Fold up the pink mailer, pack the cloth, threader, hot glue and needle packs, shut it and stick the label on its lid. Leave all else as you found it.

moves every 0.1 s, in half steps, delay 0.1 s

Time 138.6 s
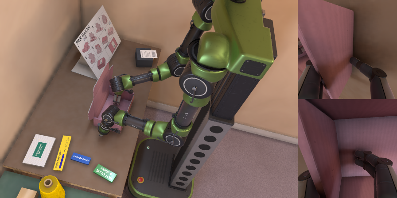C552 R503841504499600501477501403048t500461645i512526644m488525644e577758507 L487840452495585553466549420021t500513642i512474648m488476648e570759402

L504538496
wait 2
L504528496t500499500i500518496m500516495
L504520496t500501501i500517496m500514496
L504512496t500502502i500515497m500513497
L504504496t500502502m500512497
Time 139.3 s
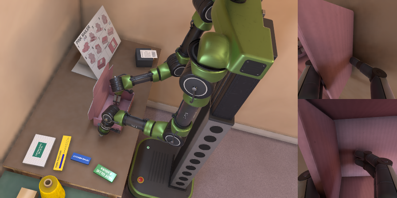C552 R503841504499600501477501403048t500461645i512526644m488525644e577758507 L487840451496585553466548419022t500514642i512474647m488476648e569759402

L502504496t500503501i500514497
L502504494t500502501i500512498m500511498
Lm500509498
Li500510498
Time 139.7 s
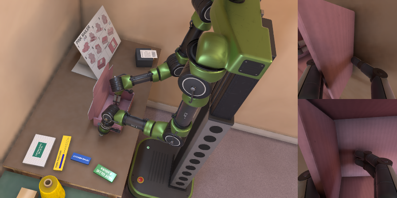C552 R503841504500600501478501403048t500461645i512526644m488525644e577758507 L487840452496585553466549420024t500517644i512476648m488477648e570759402

hold
hold
Lm500508498
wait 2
L504496492500498500500t500493498i500514496m500512496
L507488488t500485493i500521493m500520493
L507494488t500478489i500527490m500526490
L504504490500498500500i500526490
